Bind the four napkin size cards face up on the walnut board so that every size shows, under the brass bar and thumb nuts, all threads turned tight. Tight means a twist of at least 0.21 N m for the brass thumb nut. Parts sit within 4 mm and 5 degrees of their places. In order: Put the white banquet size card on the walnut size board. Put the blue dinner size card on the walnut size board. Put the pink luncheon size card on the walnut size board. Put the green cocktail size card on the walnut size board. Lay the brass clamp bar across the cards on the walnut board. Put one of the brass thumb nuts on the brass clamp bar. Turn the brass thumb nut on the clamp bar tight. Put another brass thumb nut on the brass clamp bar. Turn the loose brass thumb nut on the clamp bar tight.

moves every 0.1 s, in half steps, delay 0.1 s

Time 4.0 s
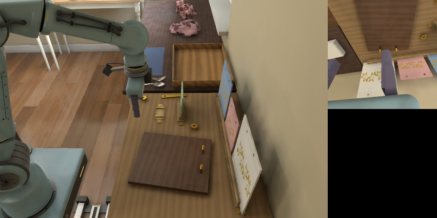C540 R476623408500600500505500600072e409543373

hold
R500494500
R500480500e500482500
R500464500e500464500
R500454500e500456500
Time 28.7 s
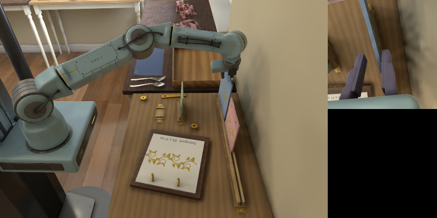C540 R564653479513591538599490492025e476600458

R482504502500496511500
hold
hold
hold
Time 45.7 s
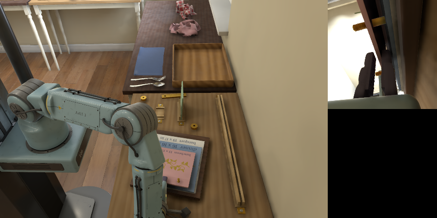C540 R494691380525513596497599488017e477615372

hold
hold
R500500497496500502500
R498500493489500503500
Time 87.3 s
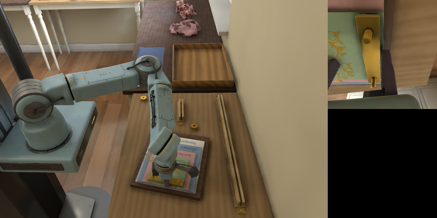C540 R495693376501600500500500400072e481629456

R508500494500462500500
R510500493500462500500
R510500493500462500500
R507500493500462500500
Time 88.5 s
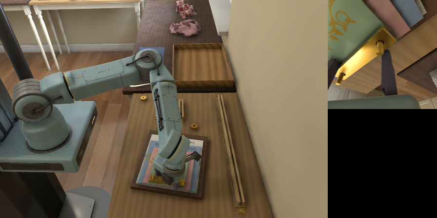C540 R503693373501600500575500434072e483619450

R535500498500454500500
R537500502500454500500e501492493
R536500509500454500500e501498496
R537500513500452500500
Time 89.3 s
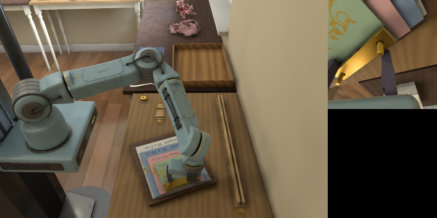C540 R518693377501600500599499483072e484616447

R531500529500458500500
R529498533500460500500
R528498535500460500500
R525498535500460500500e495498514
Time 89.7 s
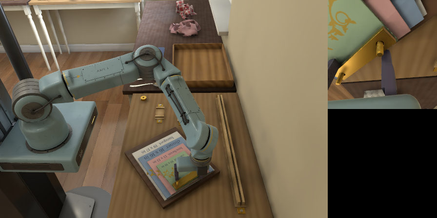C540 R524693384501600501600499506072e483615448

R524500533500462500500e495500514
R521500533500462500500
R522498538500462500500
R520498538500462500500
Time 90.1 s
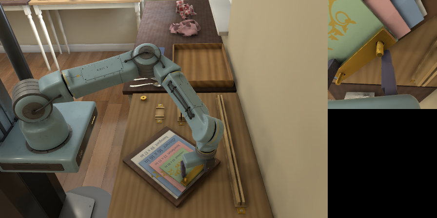C540 R529693391501600501596499529072e482615451

R517498538500462500500
R515498539500460500500
R513498539500460500500
R511498538500460500500
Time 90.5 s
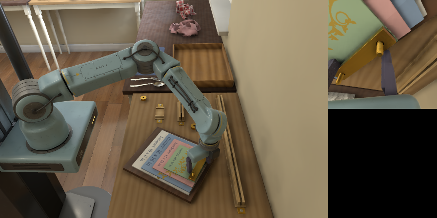C540 R533693400501600501587499550072e481613455

R510498539499458501500
R507498537499462501500e488492522
R504498528499468499500e492496517
R501498517499476499500
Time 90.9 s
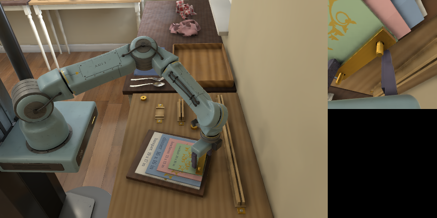C540 R534693408501600501573499568072e479611458

hold
hold
hold
R500498497499500501500
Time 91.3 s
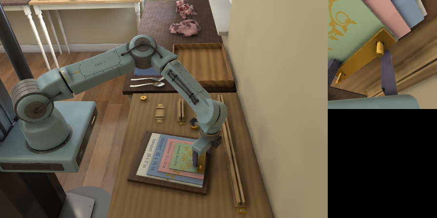C540 R535693409501600501570498572072e478611460

R503498494499508501500
R504490493500516500500
R503480497500520500500
R499458513
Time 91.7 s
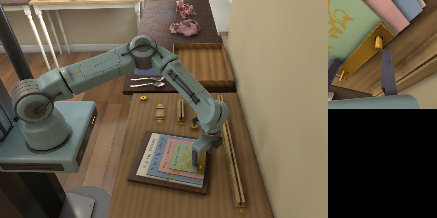C540 R535691408501600500577499564072e478611459

R491442533500500500500
R478444559501492499500e465454546
R467458584501486499500e451460567
R459476596500486500500e444470574
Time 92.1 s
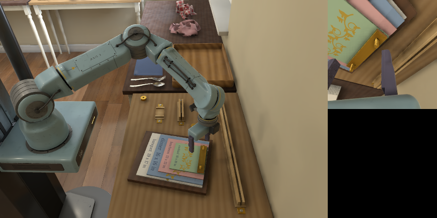C540 R532680418502600501576498565072e473603465

R452490595499486501483e440474573
R448502591499486501500e440484570
R443512589500486500474e440492567
R440518590500486500500e437496564
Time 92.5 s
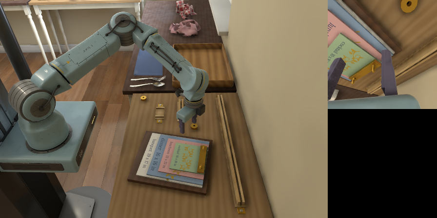C540 R521678438501600500568499573056e461598481

R442520588500486503500e437500559
R442520588500486503500e434500556
R440516590500486500500e430500555
R440512590500486500500e424498552
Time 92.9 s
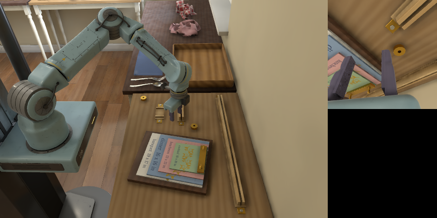C540 R508683458501600500560500580045e446597495

R440512590500486500500e424500546
R440514587500488500500e425502542
R439514588500488500500e426506538
R438518587501486501500e422510536
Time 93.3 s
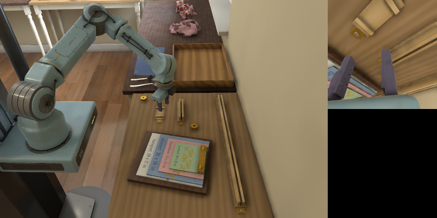C540 R494685477501600500552500586045e429597505

R438520587501486501500
R437520584500486500500
R437520584500486500500
R443518578500488500500
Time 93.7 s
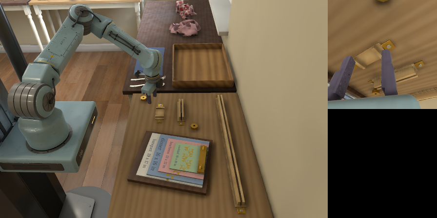C540 R480690496501600500542499591045e412599512

R447516571500488500500e438516516
R463510551500492500500e454514511
R478506529500496500500
R492504512
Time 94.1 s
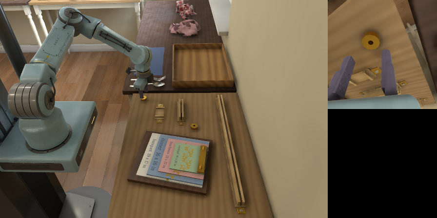C540 R470692509501600500536500593045e399602516

R497502506
hold
hold
hold
Re508482494
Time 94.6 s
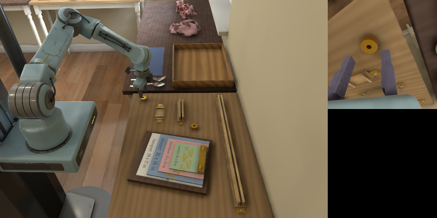C540 R470693510501600500535500594045e398603516

Re524456484
R501500499e536440476
Re543440472
Re543444469
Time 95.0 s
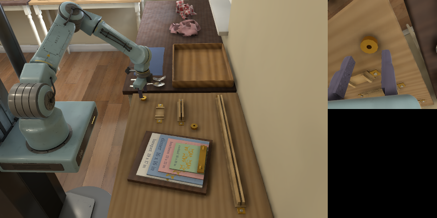C540 R470693510501600500535500594045e403595513

R500500500e544448468
Re546452466
R501500499e546460466
Re543466466
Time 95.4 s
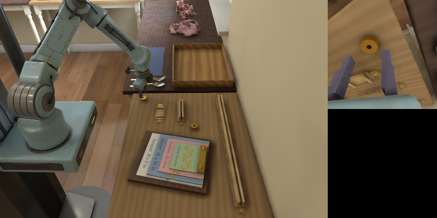C540 R469693511501600500535500594045e412584506

Re543468466
R499500499e541474468
Re539478468
Re537482469
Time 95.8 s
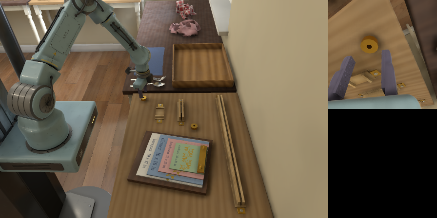C540 R469693510501600500535499594045e424575497

R500500500e537484469
Re536486471
Re533490474
Re528492477
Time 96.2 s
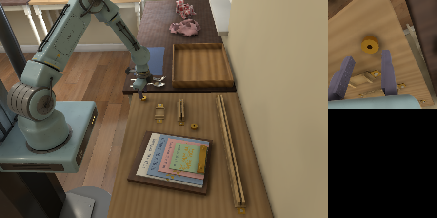C540 R469693510501600500535499594045e430573492

hold
hold
hold
R500510500
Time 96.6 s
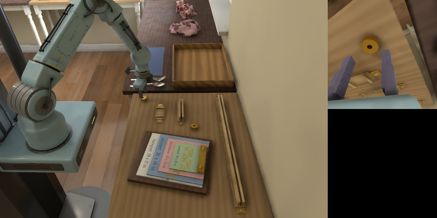C540 R469693510501600500535499594045e433572489

R500520500
R497530500500498503500
R496534499500498503460
R496528493499500501460
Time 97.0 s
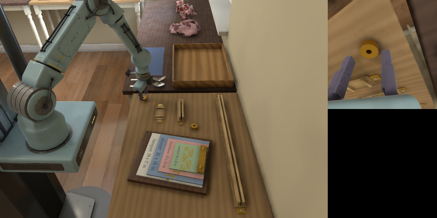C540 R469697511500600500534500594045e435575490

R495516490500500500460
R497506494500500500469
hold
hold
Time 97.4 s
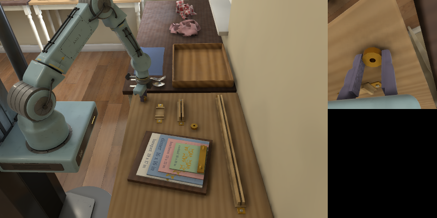C540 R468700509500600500534500594027e437577490

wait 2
R499502499
R499490499
R504478493501498501500
R520470470501486501500
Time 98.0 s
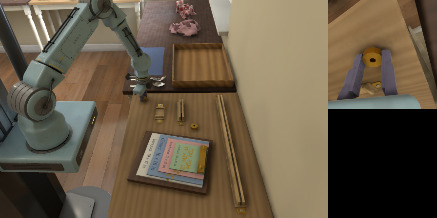C540 R468700509499600500534500594027e437576490

R538468442499476501500
R550468423499470501500
R554470416499466501500
R557472413499464501500
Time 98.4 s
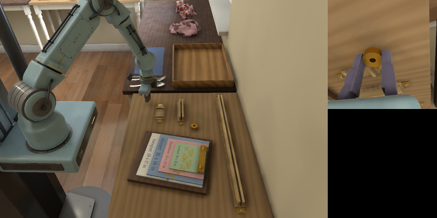C540 R476693498499600500519500598027e443570480

R557474413499464501500
R558478412500466503500
R560482413500466503500
R560482413500464500500
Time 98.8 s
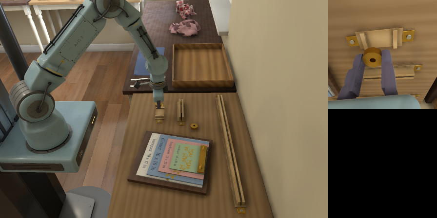C540 R488687479498600499491501600027e453566463

R558484412500464500500
R557484411500466500500
R558484409500466500500
R557482411500464500500
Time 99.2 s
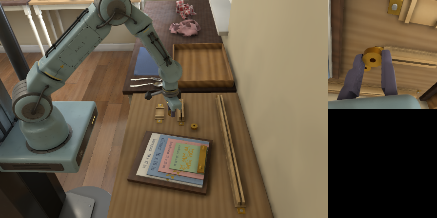C540 R502684460498600499465500594027e461564446

R555482412501464499500
R557484411501466499500
R555488409500466500500
R552496409500464500500
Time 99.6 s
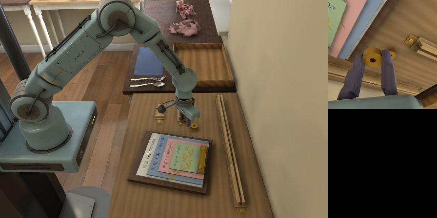C540 R515680440499600499441500580027e466565429

R550502409501464499500
R543508419501470499500
R535512437501476499500
R520514464500484500500
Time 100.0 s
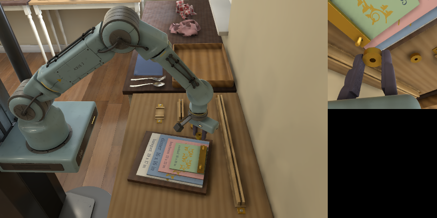C540 R526680421499600500422500562027e470570414

R508512486
R501510496
hold
R500500500
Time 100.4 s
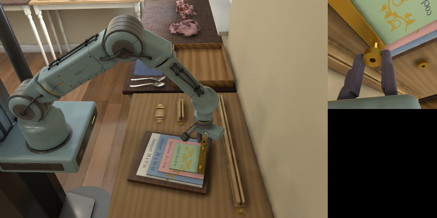C540 R528683416499600500418500557027e472573410

hold
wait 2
R500502503
R502504504501498499500
R502506504
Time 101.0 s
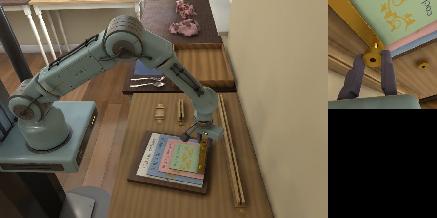C540 R528683416500600500418500557027e472573410

R500506500
R500510500
R500514500
R500516500
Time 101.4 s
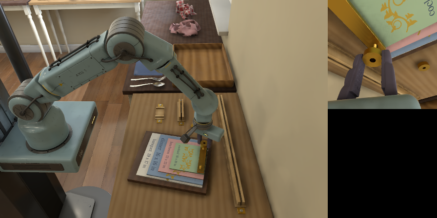C540 R528685416500600500417500556027e473575410

R500516500
hold
R500502500
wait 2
R503502503500534500500
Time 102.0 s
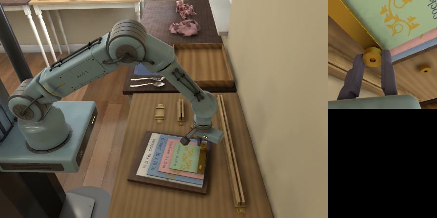C540 R528687416500600500417500556027e474576409

R506502505500570500500
R510502507500596500500
R511502505500608500500
R514500502500616500500
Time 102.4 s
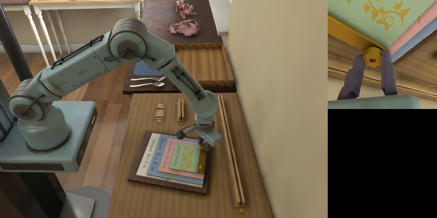C540 R530687417500600501459499591027e475577417

R514500500500618500500
R514500497499616499500
R513500495499616499500
R513500493499616499500
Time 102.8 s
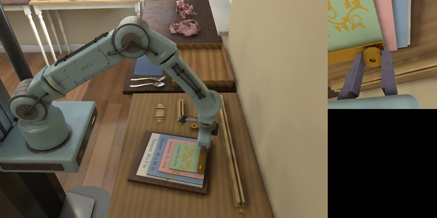C540 R532688417500600501536499593027e476579425

R510500490499616499500
R507498490499616499500e503518547
R505498489499616499500e503522547
R501498487499616499500e503522544
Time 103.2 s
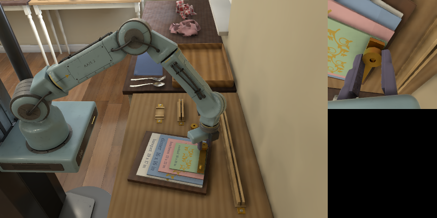C540 R534688415499600501595500531027e477583434

R498498487499614499500e501522542
R494498489499616499500
R493498490499616499500
R491498492499616499500
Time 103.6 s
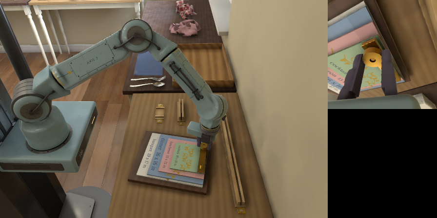C540 R534688412499600501584501445027e477588443

R489496495499616499500
R489496498499616499500
R487496499499618499500
R487496502499616499500
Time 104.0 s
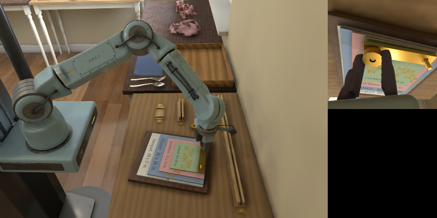C540 R531688411499600501499501400027e476596454

R487496505499610499500
R492496506499590499500
R495496506499562499512
R496496502500534500500
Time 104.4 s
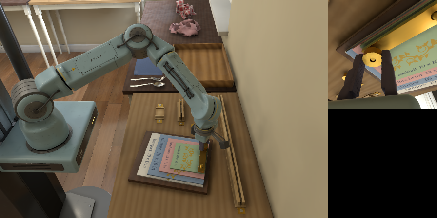C540 R529688412500600501436500423027e475601460

R499496501500514500500
hold
hold
hold
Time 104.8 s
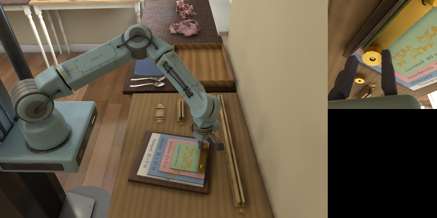C540 R529688412500600501424500434039e475602462

R499500501500500500500
hold
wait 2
R500500494500476500500
R501500487500448500500
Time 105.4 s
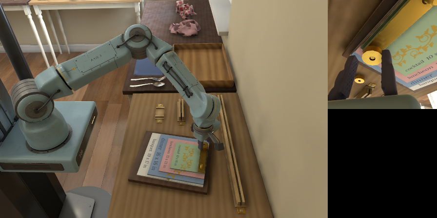C540 R528688412500600501424500434039e475602462

R505500486500420500500
R512500490500400500500
R517500494500390500500
R518500498499388501500
